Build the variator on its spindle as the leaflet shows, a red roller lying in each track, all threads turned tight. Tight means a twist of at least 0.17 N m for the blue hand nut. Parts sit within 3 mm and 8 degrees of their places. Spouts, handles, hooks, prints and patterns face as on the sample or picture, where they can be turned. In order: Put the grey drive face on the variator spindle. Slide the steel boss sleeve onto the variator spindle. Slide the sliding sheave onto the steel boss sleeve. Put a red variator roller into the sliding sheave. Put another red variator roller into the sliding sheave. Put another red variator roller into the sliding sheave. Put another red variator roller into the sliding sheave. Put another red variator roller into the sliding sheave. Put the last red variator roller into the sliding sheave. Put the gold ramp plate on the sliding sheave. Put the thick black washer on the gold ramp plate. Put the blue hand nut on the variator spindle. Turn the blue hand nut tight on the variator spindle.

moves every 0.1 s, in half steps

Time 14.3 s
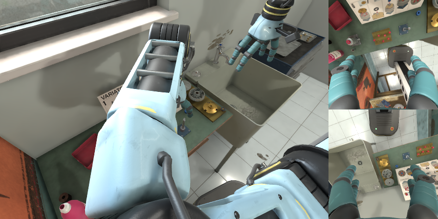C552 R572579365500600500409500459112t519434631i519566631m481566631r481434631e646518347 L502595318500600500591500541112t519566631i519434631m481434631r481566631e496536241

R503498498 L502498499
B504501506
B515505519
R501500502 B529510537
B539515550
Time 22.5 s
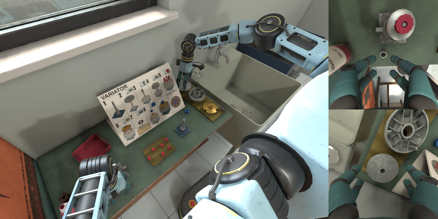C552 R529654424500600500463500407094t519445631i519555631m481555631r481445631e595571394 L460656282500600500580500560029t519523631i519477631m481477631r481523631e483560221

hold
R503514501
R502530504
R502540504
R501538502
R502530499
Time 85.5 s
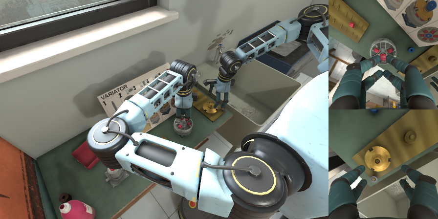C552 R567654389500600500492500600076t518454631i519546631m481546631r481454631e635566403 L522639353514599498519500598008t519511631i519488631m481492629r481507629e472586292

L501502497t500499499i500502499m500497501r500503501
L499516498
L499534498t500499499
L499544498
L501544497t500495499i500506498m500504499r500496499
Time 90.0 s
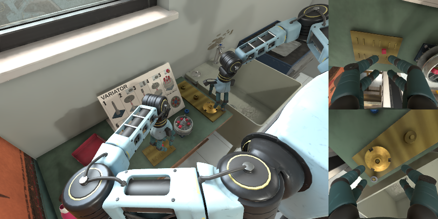C552 R567654389500600500492500600076t518454631i519546631m481546631r481454631e635566403 L501658329515598486567500574019t519517631i519482631m481483631r481517631e467590266

L502534504501494502500
L503532501
L502524499
L502518499
Le500496504
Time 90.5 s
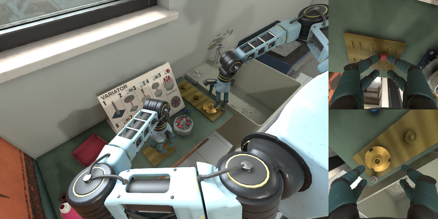C552 R567654389500600500492500600076t518454631i519546631m481546631r481454631e635566403 L501664329515598486566500575019t519517631i519482631m481483631r481517631e468592267

hold
hold
Lt500495500i500506500m500504500r500496500
hold
Lm500504500r500496500
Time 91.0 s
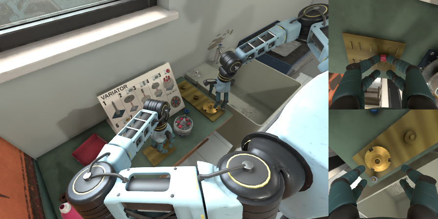C552 R567654389500600500492500600076t518454631i519546631m481546631r481454631e635566403 L501664329515598486566500575010t519513631i519487632m481486631r481514631e468591267

Lt500496499i500506498m500505499r500495499
Lt500490496i500516493m500515494r500485494
Lt500484492i500524487m500522488r500478488
Lt500487494i500519490m500515492r500485492
Lt500490496i500516493m500509496r500491496
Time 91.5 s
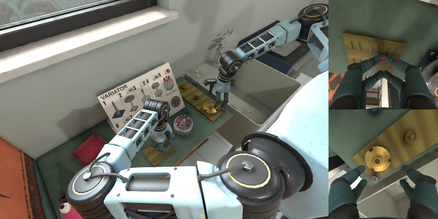C552 R567654389500600500492500600076t518454631i519546631m481546631r481454631e635566403 L501664329515598486566500575006t519511630i519489631m481495628r481506628e468591267

Lt500491497i500514494m500507497r500493497
Lt500492497m500506498r500494498
Lt500492497i500513495m500505498r500495498
Lt500493498i500511496m500504499r500496499
Lt500494498i500509496m500502499r500498499
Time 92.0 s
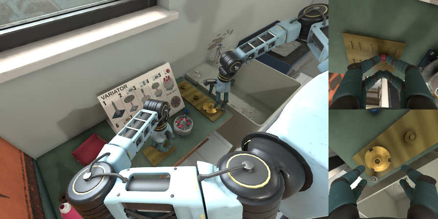C552 R567654389500600500492500600076t518454631i519546631m481546631r481454631e635566403 L501664329515598486566500575007t519511631i519489631m481494629r481507629e468591267

L501492497t500496499i500507497m500500501r500499500
L501478497t500497499i500506498m500499501r500501501
L502454499500504500500t500498499i500505498m500498501r500502501
L505428502500514500500i500504499m500498501r500503501
L514410507501524502500i500503499m500497501
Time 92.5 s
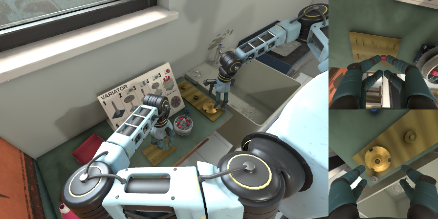C552 R567654389500600500492500600076t518454631i519546631m481546631r481454631e635566403 L502656329515598486569500572008t519512631i519488631m481492630r481509630e467589267

L528404514501534502500t500498499
L545414526501538502500t500499500i500503499r500502501
L561432538501542502500
L574448546503542501500t500497499i500505498m500501499r500499499
L582458550503542501500i500504498r500499499
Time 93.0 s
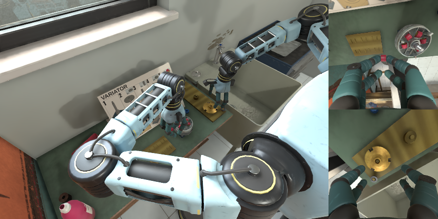C552 R567654389500600500492500600076t518454631i519546631m481546631r481454631e635566403 L510642335509598484585500553009t519513631i519488631m481490630r481511630e467585277

L582466550503538501500t500497499i500504499m500500499
L576472547503532501500
L560486536502522499500t500496498i500507497m500502499r500497499
L541502523502514499500t500495499i500509497m500504499r500496499
L522512510
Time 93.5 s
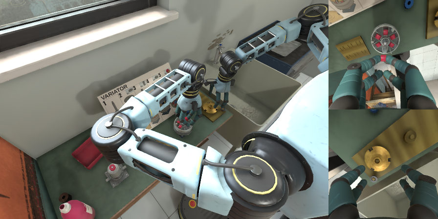C552 R567654389500600500492500600076t518454631i519546631m481546631r481454631e635566403 L525638345505599484594501533007t519512631i519488631m481493629r481507629e473585294

L508512503t500494498i500509496m500504499r500497499
L502506499t500495498i500507497m500501499r500499499
Lt500496498i500506498m500499500r500501500
Lt500498499i500505498m500498501r500502501
Li500504498m500498501r500502501
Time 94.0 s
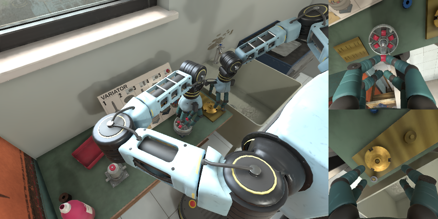C552 R567654389500600500492500600076t518454631i519546631m481546631r481454631e635566403 L526639345505599484595500533008t519512631i519488631m481492629r481508629e473586295

L501502497t500498500i500503499m500497501r500503501
L501518497500502500500
L501534497
L501544497t500498499
L501544497i500503499
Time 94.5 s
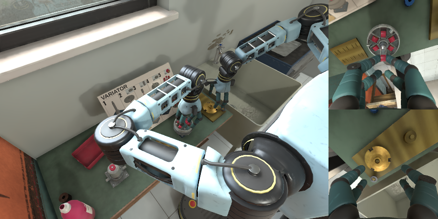C552 R567654389500600500492500600076t518454631i519546631m481546631r481454631e635566403 L526644345505599484595500532008t519512631i519487631m481490630r481511630e474588295

L501538497t500499499
L501534497r500501500
L501526497t500498499i500504498m500501500r500499500
L501518497t500497499
L501510497t500499500i500501500r500499500
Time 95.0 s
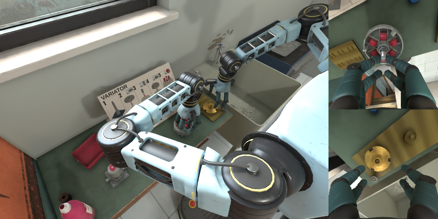C552 R567654389500600500492500600076t518454631i519546631m481546631r481454631e635566403 L526650345505599484595500532008t519512631i519488631m481490630r481510630e474591295

Lt500501500i500498500m500498500r500502500
Lt500503500i500497500m500496500r500503500
Lt500503500i500497500
L500502500m500498500
hold
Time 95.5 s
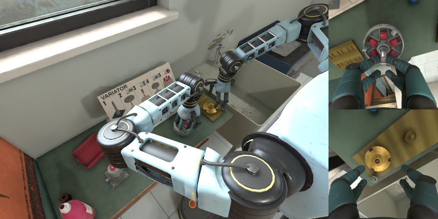C552 R567654389500600500492500600076t518454631i519546631m481546631r481454631e635566403 L526651345505599484595500532011t519514631i519487631m481487630r481513630e474591294

Lt500503501i500497501
hold
Lt500504501i500496501
hold
Li500495502
Lt500505501
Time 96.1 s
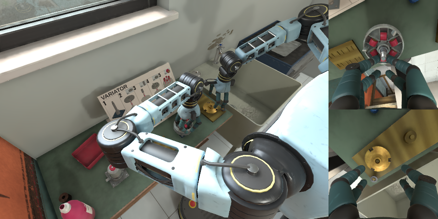C552 R567654389500600500492500600076t518454631i519546631m481546631r481454631e635566403 L526651345505599484595500532011t518514630i519487631m481487630r481513630e474591295

Lt501507501i500492502m500498500r500502500
Lt501508502
Li500491502
Lt500508502i500491502
Lt500508502i500491502
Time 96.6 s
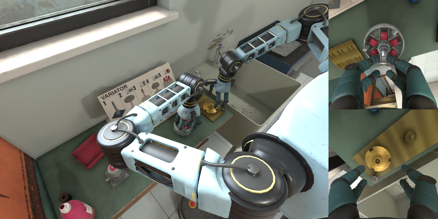C552 R567654389500600500492500600076t518454631i519546631m481546631r481454631e635566403 L526651344505599484595500532016t519516631i519483631m481485630r481515630e474591294

Lt500508502i500492501
hold
Lt500508502
hold
Li500493502
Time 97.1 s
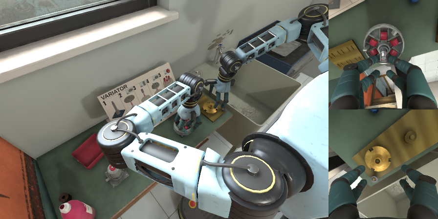C552 R567654389500600500492500600076t518454631i519546631m481546631r481454631e635566403 L526651344505599484595500532018t518517631i519482631m481485630r481515630e474591294

R499500498 L501500502t501508502
R493504494 L499484503
R486510489 L500464504t501515501i500486501m500493500r500507500
R482514484 L497432503t500526499i500474499m500481501r500519501e494464505
R480516481 L494404496503500501500t500530497i500468497m500469501r500531501
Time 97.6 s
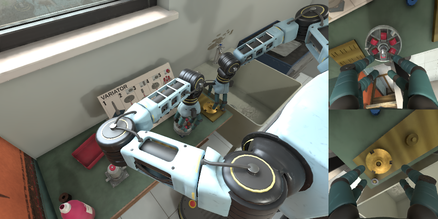C552 R565655388500600500492500600076t518454631i519546631m481546631r481454631e632567403 L525646345505599484595500532045t519532632i519470632m481479631r481521630e474589295

R479514479500500500500 L481388482505500502500t499529498i500469498m500462501r500538501
R480516481 L463386466508500503500t499524499i500473499m500464500r500536500
R484524485 L436408448508500503500i500483500
R492532493e476510500 L416436431508500503500t500507500
R497534497 L402460420508500503500
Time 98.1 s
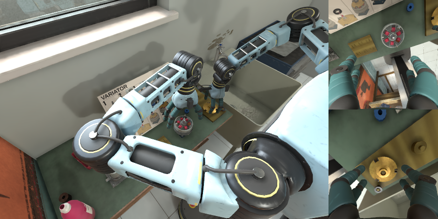C552 R561660385500600500492500600076t518454631i519546631m481546631r481454631e626569403 L516625338504599490595500532112t518566630i519434631m481435632r481565632e468579284

R501532497 L395474414509500505500
R501526497 L392480413509500505500
R502518499t500505500i500495500m500495500r500506500 L393484415509500505500
R502512499i500490500m500490500r500510500 L397486419509500505500i500501500
Rt500505500r500510500 L404486425506500504500
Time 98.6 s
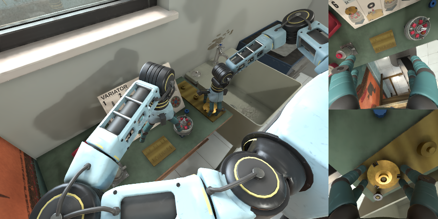C552 R561665385500600500492500600069t518457631i519543631m481543631r481458631e624571403 L494621322502600498595499532112t519567631i519433631m481434631r481566631e467576252

Rt500505500i500496500m500496500r500505500 L422488439503500503500
Rt500505500i500501500m500501500r500499500 L442490454503500503500
Rt500507500i500489499m500489499r500511499 L468496473
Rt500521497i500466492m500466492r500534492
Rt500533490i500448478m500448478r500551479
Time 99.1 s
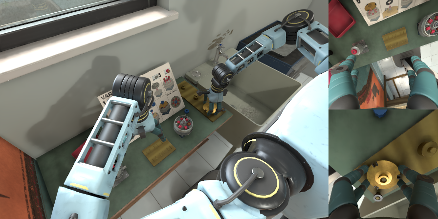C552 R561666385500600500492500600060t518462631i519538631m481538631r481462631e624571403 L482619313500600500595500532112t519567631i519434631m481434631r481566631e471574237

Rt500534489i500448477m500448477r500552477 L502498499
Rt500529492i500455483m500455483r500545483 L502498499
Rt499522495i500463488m500462488r500538488
Rt499517498i500470493m500470493r500530493
Rt499513498i500475495m500475495r500525495
Rt499511499i500479496m500478496r500522496
R504498500m500479497r500521497 L504498500
Rm500478496r500522496
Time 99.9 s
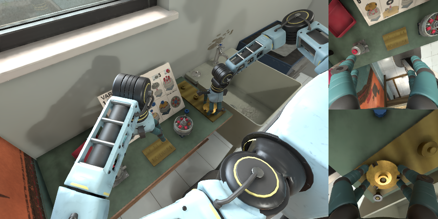C552 R561666385500600500492500600059t520463631i519537631m481538631r481462631e624571403 L482619313500600500595500532112t519567631i519434631m481434631r481566631e471574238

Rt499514498i501476495m501475495r501525495
Rt499515497i501474494m501473494r501528494
Rt499516498i501473494m501473494r501528494
Ri501474494m501473494r501528494
Rt499515498i501475495m501475495r501526495 L507502506
Rt499514498i501476495m501475495r501525495 L517506514498500501500
L535514533497500499500
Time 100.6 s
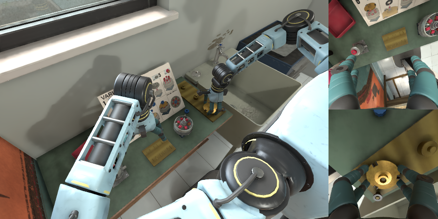C552 R561665385500600500492500600058t520463631i519537631m481538631r481462631e624571403 L483620314500600500595500532112t519567631i519434631m481434631r481566631e471574239

L554522550495500498500
Ri501475495m501475495r501526495 L570528567492500497500
L581534577492500497500e477518627
L587534584492500497500e486522632
Ri501475495m501475495r501525495 L587536585492500497500e497518638
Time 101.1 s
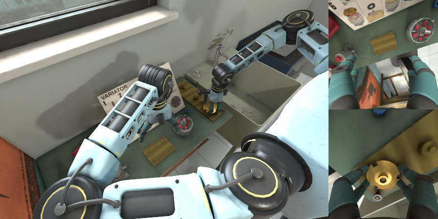C552 R561666385500600500492500600058t520463631i519537631m481538631r481462631e624571403 L497626327502600494595500532112t519567631i519434631m481434631r481566631e466578261

Ri501475495m501475495r501525495 L588540583492500497500e509522635
Ri501475495m501475495r501526495 L585550580492500497500e521532629
Ri502475495m502475495r502526495 L573562568492500497500e528536608
Ri502475495m502475495r502526495 L556578551e527540578
Ri502475495m502475495r502526495 L534580531497500497500e522538547
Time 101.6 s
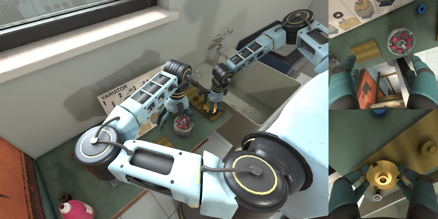C552 R561666385500600500492500600058t520463631i519537631m481538631r481462631e624571403 L512635342503599487595501531112t519567631i519434631m481434631r481566631e469584286

Ri502475495m502475495r502526495 L517568514e511528519
Ri502475495m502475495r502526495 L506546504
Ri502475495m502475495r502526495 L502526499
Ri502475495m502475495r502526495
Ri502475495m502475495r502526495
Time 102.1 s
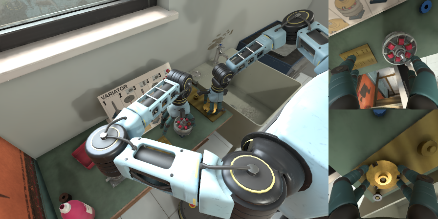C552 R561666385500600500492500600058t520463631i519537631m481538631r481462631e624571403 L515647345504599486595500531112t519567631i519434631m481434631r481566631e471588288

Ri502475495m502475495r502526495
Ri502475495m502475495r502526495
Rt498514498i502475495m502475495r502526495
Ri502475495m502475495r502526495 L502506499
Ri502475495m502475495r502526495 L501512497
Rt499516498i502474494m502473494r502527494 L502516495
Rt500517498i502472494m502472494r502529494 L500514491
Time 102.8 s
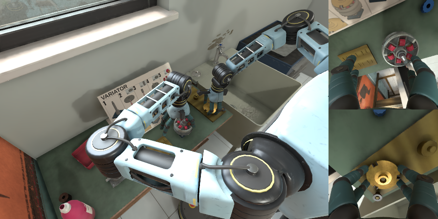C552 R561666385500600500492500600059t518462631i519537631m481538631r481462631e624571403 L515649345504599486595500531112t519567631i519434631m481434631r481566631e471589288

Ri502472493m502471493r502529493 L499508489
Ri502472493m502471493r502529493 L499504489
Ri502473494m502472494r502528494 L499500489
Rt499516498i502473494m502473494r502528494 L499500489
Ri502474494m502474494r502527494 L499502489
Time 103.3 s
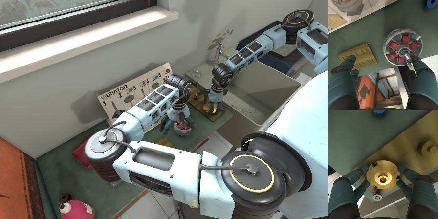C552 R561666385500600500492500600058t519462631i519537631m481538631r481462631e624571403 L515650343504599487595500531112t519567631i519434631m481434631r481566631e470589286

Ri503474495m503474495r503527495 L500502491
Ri503474495m503474495r503526495 L499502494
Rt499515498i503474495m503474495r503526495 L500500496
Ri503474495m503474495r503526495 L502496499
Ri503474494m503474494r503527494 L503488501
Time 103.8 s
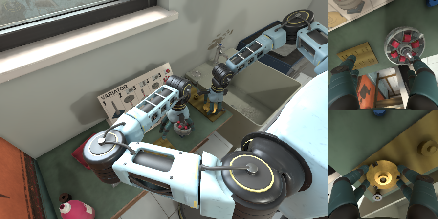C552 R561666385500600500492500600059t519462631i519537631m481538631r481462631e624571403 L514650342504599487595500531112t519567631i519434631m481434631r481566631e470589285

Rt499516498i503474494m503473494r503527494 L502478504
Ri503473494m503473494r503527494 L502470504
Ri503473494m503474494r503527494 L503474501
Ri503474494m503474494r503527494 L502484499
Ri503474494m503474494r503527494
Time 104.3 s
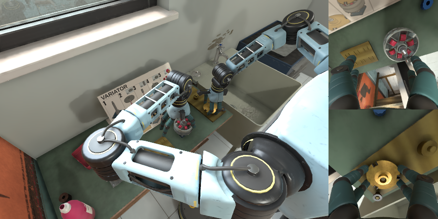C552 R561666385500600500492500600059t519462631i519537631m481538631r481462631e624571403 L515646342504599487595500531112t519567631i519434631m481434631r481566631e470588286

Ri503474494m503473494r503527494
Ri503474494m503473494r503527494
Ri503474494m503474494r503527494
R501490497i503474494m503474494r503527494 L502492499
R501474497i503474494m503474494r503527494 L502476499
R498448496500502500500i503474494m503474494r503527494 L500452496503498501500
R496420495500504500500i503474494m503474494r503527494 L496426491
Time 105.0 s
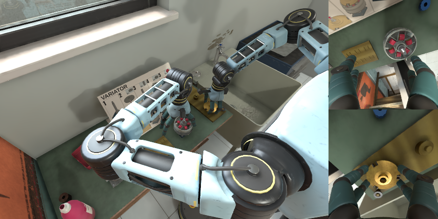C552 R561662385500600500492500600059t519462631i519537631m481538631r481462631e625569403 L515642343504599487595500532112t519567631i519434631m481434631r481566631e470586286

R483400486500508500500i503474494m503474494r503527494 L485414481505500502500
R464396468500512500500i503474494m503474494r503527494 L469412466508500503500
R442410450500516500500i503474494m503474494r503527494e447460489 L450428448508500503500
R423436432499516498500i503474494m503474494r503527494e416468484 L431450430508500503500
R409458421499518498500i503474494m503474494r503527494e395478478 L419470418508500503500
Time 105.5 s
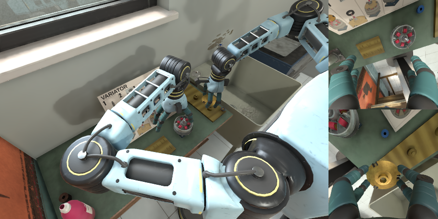C552 R553644378500600500501500600059t519462631i519537631m481538631r481462631e620561402 L507626335503600493595500532112t519567631i519434631m481434631r481566631e466579274

R402470415500518500500i503474494m503474494r503527494e387490470 L412480413511500504500
R401476413498518501500i503474494m503474494r503527494e389496463 L414484414509500505500
R404478414499518503500i503474494m503474494r503527494 L421486419509500505500
R408484419499516503500i503474494m503474494r503527494 L435488431
R416492426499514503500i503474494m503474494r503527494 L450490448503500503500
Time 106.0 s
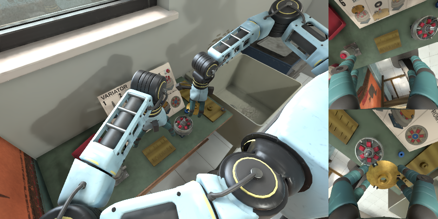C552 R532638361501600500513500599059t519462631i519537631m481538631r481462631e597560394 L490623318500600500595500532112t519567631i519434631m481434631r481566631e468576246

R434506442501510502500i503474494m503474494r503527494 L470494468
R457518465501506502500i503474494m503474494r503527494 L486496484
R479524483501504502500i503474494m503474494r503527494 L498498495
Ri503474494m503474494r503527494
Ri503474494m503474494r503527494
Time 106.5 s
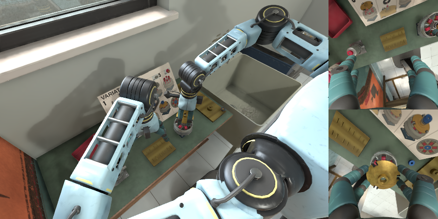C552 R523641353501600500519500598059t519462631i519537631m481538631r481462631e587563388 L485622314500600500595500532112t519567631i519434631m481434631r481566631e470575240

Ri503474494m503474494r503527494
Ri503474494m503474494r503527494
Ri503474494m503474494r503527494
Ri503474494m503474494r503527494
R503506501i504474494m504474494r504527494
R503512501i504474494m504474494r504527494
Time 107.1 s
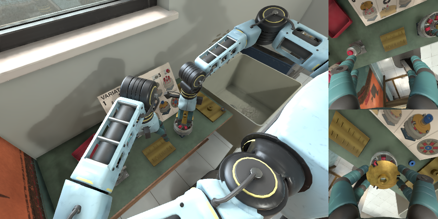C552 R523642353500600500519500598059t519462631i519537631m481538631r481462631e587563388 L485622314500600500595500532112t519567631i519434631m481434631r481566631e470575240

R503518501i504474494m504474494r504527494
R502520499i504474494m504474494r504527494
R502524499i504474494m504474494r504527494
R504528498i504474494m504474494r504527494
R504528500i504474494m504474494r504527494
